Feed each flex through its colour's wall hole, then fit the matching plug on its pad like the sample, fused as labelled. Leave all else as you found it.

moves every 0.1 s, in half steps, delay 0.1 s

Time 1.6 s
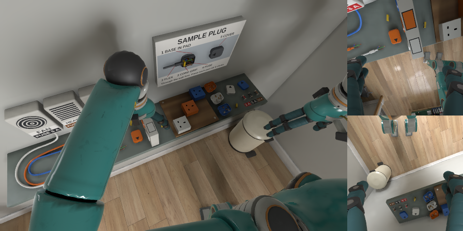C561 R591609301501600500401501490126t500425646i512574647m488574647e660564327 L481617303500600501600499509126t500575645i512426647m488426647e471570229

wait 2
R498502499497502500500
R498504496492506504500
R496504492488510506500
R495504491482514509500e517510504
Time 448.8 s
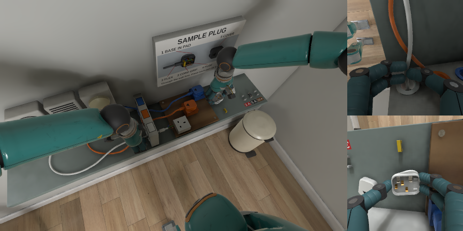C561 R553652357514599507411516458042t500471645i512530646m488531646e598556316 L476649306512598516472488595000t500510630i512495631m488494632e426553249

R500478500
R500472500
R500470500e501480493
R500482500
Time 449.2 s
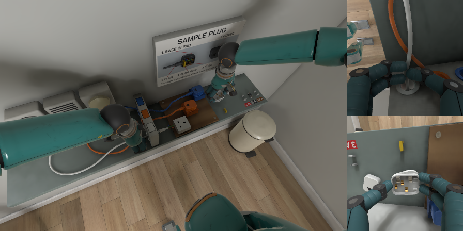C561 R553647357514599507411516458042t500471645i512530646m488530646e599554316 L476649306512598516472488595000t500510630i512495631m488494632e426553249

R499492502
hold
hold
R500498500
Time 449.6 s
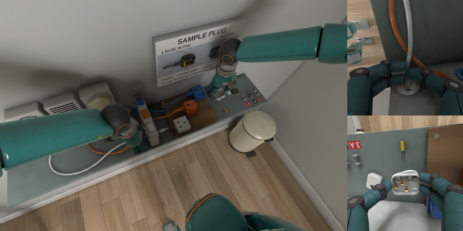C561 R553645357514599507411516458042t500471645i512530646m488530646e599552315 L476650306512598516472488595000t500510630i512495631m488494632e427553249

hold
hold
R478488480499500502500
R455474460498500506500
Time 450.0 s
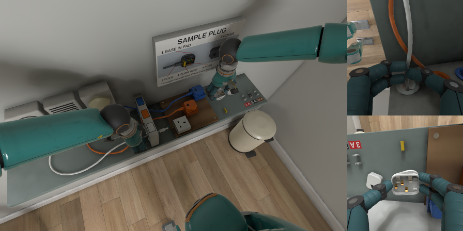C561 R552645356514599507410516458042t500471645i512529646m488530646e599551315 L476649306512598516472488595000t500510630i512495631m488494632e427553249

R441466449497500508500
R438466443495500509500e482474494
R433470440495498509500e478474493
R433478440495498509500e477482494
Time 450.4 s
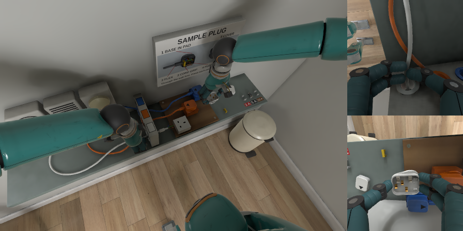C561 R541638346509599505410510458042t500471645i512529646m488530646e596547314 L476649306512598516472488595000t500510630i512495631m488494632e427553249

R432488441495498509500e472490496
R431500438495500509500e466498498
R433514440495500509500e463506502
R435522444494498511500e460510502
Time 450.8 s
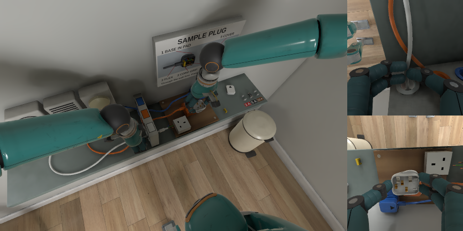C561 R525636331502600502410502457042t500471645i512529646m488530646e588545313 L476649306512598516472488595000t500510630i512495631m488494632e427553249

R445524454495498509500
R457516464498500506500
R476510479499500504500
hold
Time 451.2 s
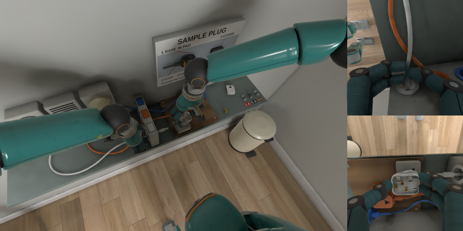C561 R514640322496600499410496456042t500471645i512529646m488530646e581547313 L476649306512598516472488595000t500510630i512495631m488494632e427553249

hold
hold
R503504502
R503510502
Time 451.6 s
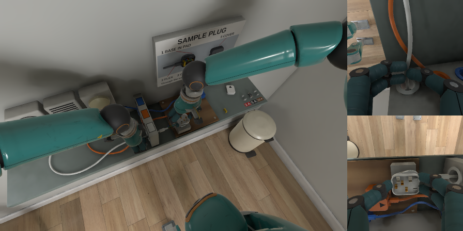C561 R514641322496600499410496456042t500471645i512529646m488530646e582547313 L476649306512598516472488595000t500510630i512495631m488494632e427553249

R503514502
R502514501
R500514500
R500514500
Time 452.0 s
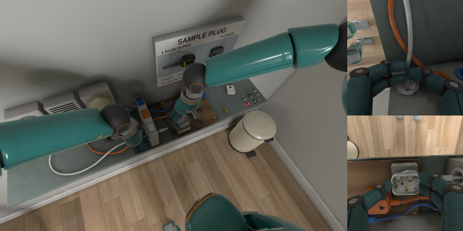C561 R514643322495600499410495456042t500471645i512530646m488530646e581549314 L476649306512598516472488595000t500510630i512495631m488494632e427553249

R502516501
R502516501
R502518501
R502518501501500498500
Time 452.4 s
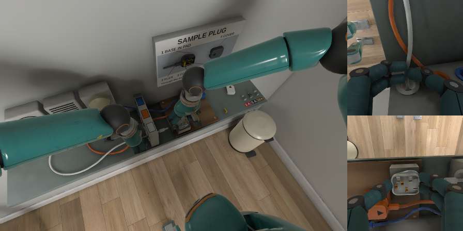C561 R514646322495600499410495456042t500471645i512530646m488530646e581551314 L476649306512598516472488595000t500510630i512495631m488494632e427553249

hold
hold
R502504501
hold
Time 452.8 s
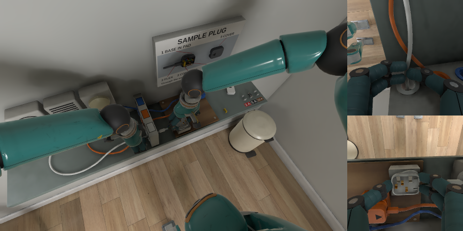C561 R514648322496600500410496456042t500471645i512530646m488530646e580552314 L476649306512598516472488595000t500510630i512495631m488494632e427553249

hold
R503506500t500513497i500489498m500489498
R506504499t500499500i500499500m500499500
R506494499t500499500i500501500m500501500
R504482501501500498500t500497500i500502500m500502500e502482494
R503472500t500496500i500503500m500503500
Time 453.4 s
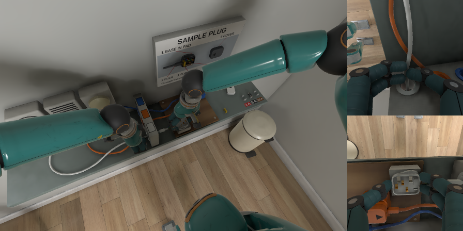C561 R514648322496600500410496456045t500470645i512532647m488533647e580551315 L475650306512598516472488595000t500510630i512495631m488494632e427553249

R500470500503500500500t500503500i500496499m500496499
R493480492511490499500t500515497i500488498m500488498
R487484487521480496500t500525492i500480495m500480495
R484488485527476495500t500503501i500496501m500496501
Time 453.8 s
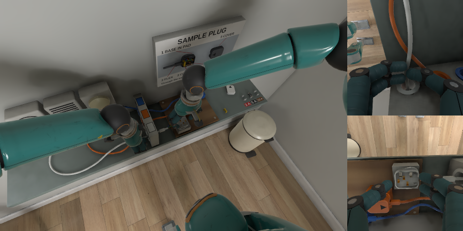C561 R514643322497600504412499453041t500472644i512530646m488530646e580547313 L476649306512598516472488595000t500510630i512495631m488494632e427553249

R485492483528476494500t500499503i500499502m500498502
R488498483528476494500t500495505i500501503m500500503e456468475 L500500500494498498500
R487500484528476494500i500497501 L499500502487498494500
R487502487528476494500t500501500i500499500m500498500 L499500502483498492500
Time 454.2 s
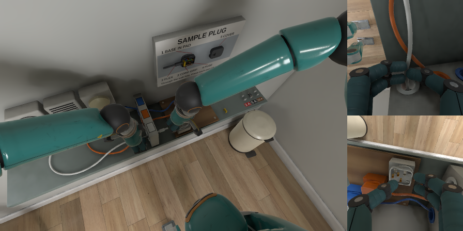C561 R511641319499597526423516438025t500480645i512522647m488522647e570538307 L476649306513598513471491595000t500510630i512495631m488494632e427554249

R487504487528476494500t500512496i500490497m500490497 L500500503483500492500
R488506486527476495500t500501500i500498500m500498500 L500500500483500492500
R490508487527474495500t500508497i500493498m500493498 L500500500483500492500
R490510490528476494500t500495502i500502501m500502501 L499502502483498492500
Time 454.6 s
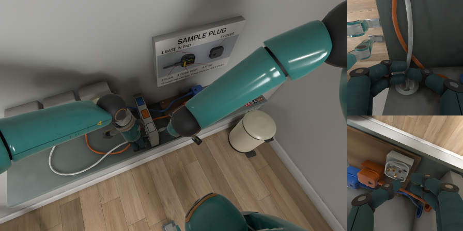C561 R508642316497590543435530431012t500486643i512516645m488516645e563537303 L476649306518598502471504596000t500510630i512495631m488494632e427558250

R492510491528476494500 L499500502483498492500
R492512491528476494500 L499500502482498494500
R492512491528476494500t500497501 L500500500484500495500
R493512489528476494500e451514474 L500502500491500495500
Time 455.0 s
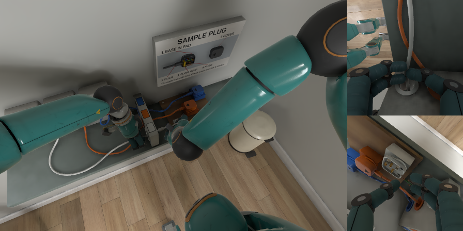C561 R507644315491580559450548428018t500482645i512517646m488517646e553538299 L476649306524597489470518594000t500510630i512495631m488494632e428562253

R493512489527476495500e454516474
R495512491527476495500e456520475
R496512492527476495500
R499512489528476494500
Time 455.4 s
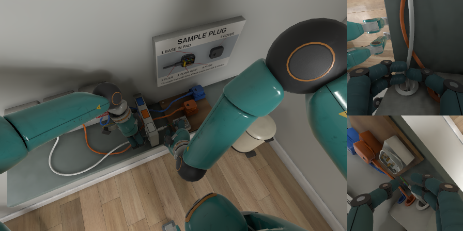C561 R505646313481565573467566433019t500481646i512517646m488517646e541543292 L476649306526595486471522593000t500510630i512495631m488494632e428564253

R499508489528476494500
R498508486528476494500
R500506484528476494500
R501504483527476495500
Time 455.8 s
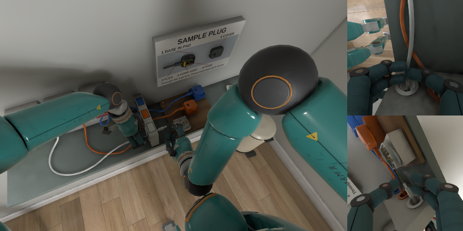C561 R504647311471552580480579441019t500481646i512517646m488517646e535547288 L476649306526596486471522593000t500510630i512495631m488494632e428563253

R504502482528476494500
R505502481528476494500
R503500480527476495500e475540477
R502500481527476495500e485544490
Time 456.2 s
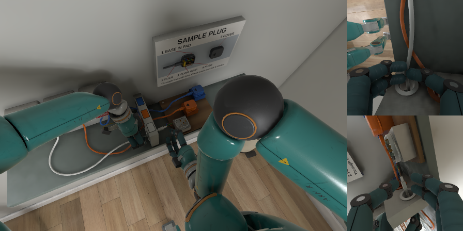C561 R504648307458537583493590456019t500481646i512517646m488517646e527555281 L476649306526596486470522593000t500510630i512495631m488494632e428563253

R500500487528478494500e486542489
R492502501525480494500e492534497
R484502513518484496500e503524510
R489502514510492497500e506512512
